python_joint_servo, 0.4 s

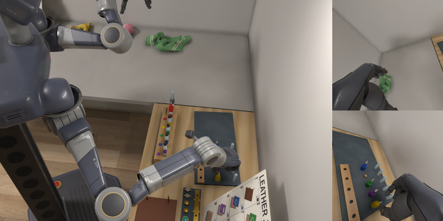R joints 76 71 -84 83 75 -57 -9, 535 -402 81, -1 0 -100, 98 22 -1, 14, tips 15 26 124, 15 67 126, 6 44 74, -10 40 67, -21 39 59. L joints -32 100 49 98 -70 -113 -56, 478 262 382, 0 0 -100, -100 0 0, 96, tips 15 12 123, 21 -106 124, 4 -106 125, -13 -107 122, -28 -104 102. Torso joints 509. Base. Camera 97 -908 1041, 28 63 -72, 91 -40 0
right.servo_j([1.320, 1.231, -1.469, 1.443, 1.313, -0.988, -0.152])
right.gripper.move(0.014)
right.move_thumb(0.015, 0.026, 0.124)
right.move_index(0.015, 0.067, 0.126)
right.move_middle(0.006, 0.044, 0.074)
right.move_ring(-0.010, 0.040, 0.067)
right.move_little(-0.021, 0.039, 0.059)
left.servo_j([-0.557, 1.751, 0.854, 1.712, -1.227, -1.964, -0.982])
left.gripper.move(0.096)
left.move_thumb(0.015, 0.012, 0.123)
left.move_index(0.021, -0.106, 0.124)
left.move_middle(0.004, -0.106, 0.125)
left.move_ring(-0.013, -0.107, 0.122)
left.move_little(-0.028, -0.104, 0.102)
torso.move(0.509)
base.move(0.000, 0.000, 0.000)

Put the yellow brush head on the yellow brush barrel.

right.servo_j([1.336, 1.169, -1.501, 1.435, 1.266, -0.941, -0.174])
right.gripper.move(0.015)
right.move_middle(0.006, 0.044, 0.073)
right.move_ring(-0.010, 0.040, 0.066)
